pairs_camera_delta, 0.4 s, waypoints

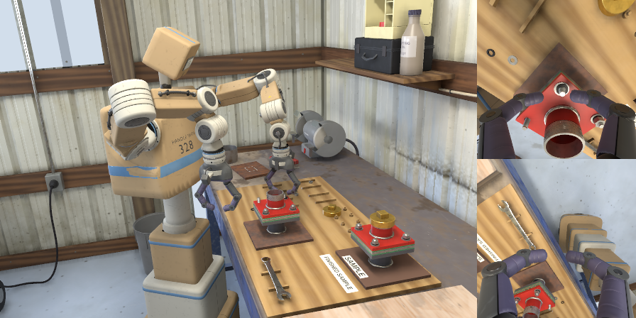R -54 144 1159, 7 94 32, -95 -4 32, 24, tips 0 -21 130, 0 20 130. L 159 125 1507, 7 95 31, 84 12 -54, 35, tips 0 26 131, 0 -25 131. Base. Camera 740, -7 -95 -32

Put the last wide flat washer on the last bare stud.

R: position x=+0 y=-1 z=+1 rotation rx=-0.1 ry=+0.0 rz=+0.0 grip=+1 thumb thumb_x=+0 thumb_y=+0 thumb_z=+0 index index_x=+0 index_y=+0 index_z=+0 | L: position x=-49 y=+0 z=+62 rotation rx=-0.2 ry=-7.7 rz=-2.6 grip=+1 thumb thumb_x=+0 thumb_y=+1 thumb_z=+0 index index_x=+0 index_y=+0 index_z=+0 | base forward=+0 left=+0 turn_left=+0.0
